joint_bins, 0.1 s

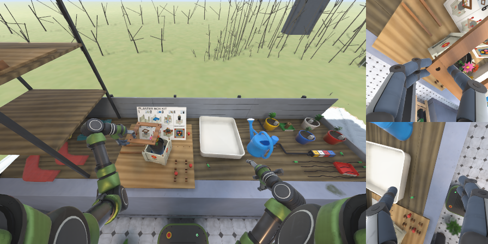R joints 46 -23 142 43 -76 119, 372 -389 255, 37 -18 -91, -91 -29 -31, 124, tips 0 -71 145, 12 70 147, -12 70 147. L joints 27 20 106 49 -105 124, 565 352 283, 11 -10 -99, 62 -77 14, 31, tips 0 48 146, 12 0 140, -12 0 140. Torso joints 840. Base. Head 0 46. Camera 114 1 928, 70 0 -72, 0 -100 0

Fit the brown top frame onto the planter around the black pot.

128 128 128 128 128 128 250 128 128 128 128 128 128 128 128 128 125 127 127 128 128 126 33 128 128 128 128 128 128 128 128 128 128 128 128 128 128 128
